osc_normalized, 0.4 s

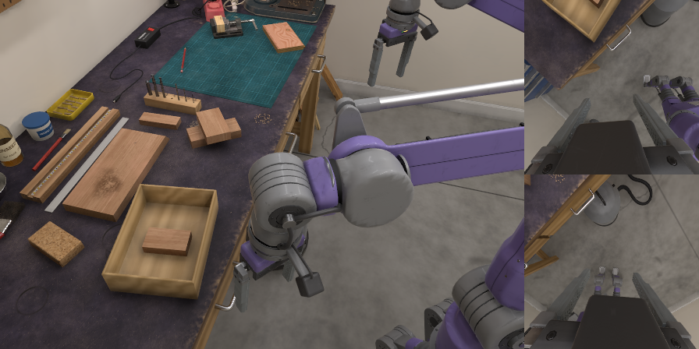R 485 1 237, 0 0 -100, 0 -100 0, 80. L 126 536 215, 6 4 -100, 15 -99 -3, 80. Camera -150 689 803, 61 -32 -72, -47 -88 0

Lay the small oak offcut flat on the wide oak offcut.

[0.000, 0.000, 0.000, 0.000, 0.000, 0.000, -1.00, 0.470, 0.128, -0.157, 0.095, -0.177, 0.363, -1.00]
